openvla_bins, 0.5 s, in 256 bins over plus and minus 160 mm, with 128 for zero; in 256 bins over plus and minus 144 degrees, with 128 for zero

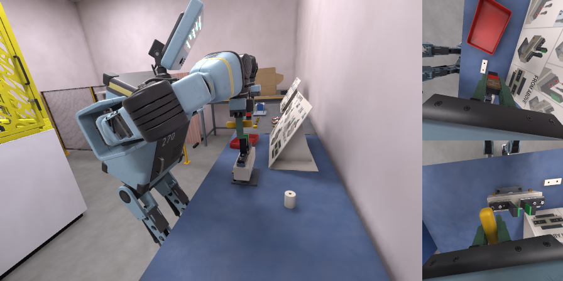R 97 -23 634, 10 93 35, 20 -37 91, 17. L 181 -141 914, 10 93 35, 94 2 -33, 24. Base. Camera 430, -10 -93 -35

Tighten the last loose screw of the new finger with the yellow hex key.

128 130 129 131 159 140 0 128 128 128 128 128 128 0 128 128 128
